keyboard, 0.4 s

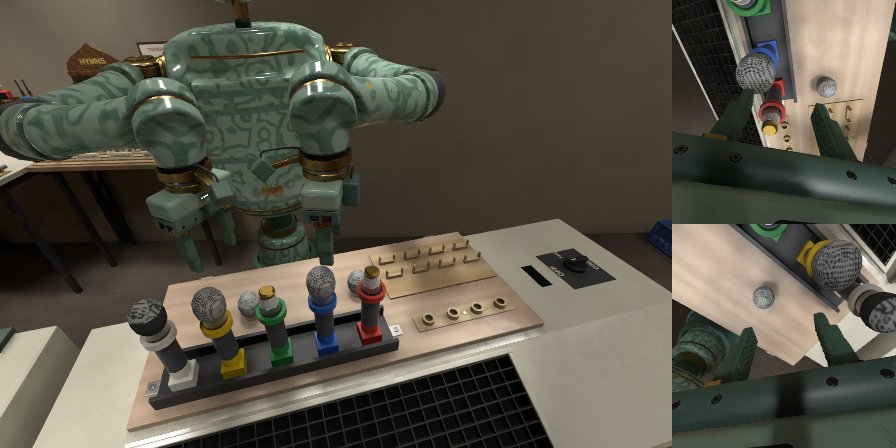R -211 309 373, -1 100 -1, -45 -1 -89, 63. L -20 297 371, 0 100 0, 15 0 99, 63. Base. Camera 523, -2 58 82, 100 4 0

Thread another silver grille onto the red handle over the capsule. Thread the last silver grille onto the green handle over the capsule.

R> a1 f3 w30 q16 L> d18 f7 w37 q16
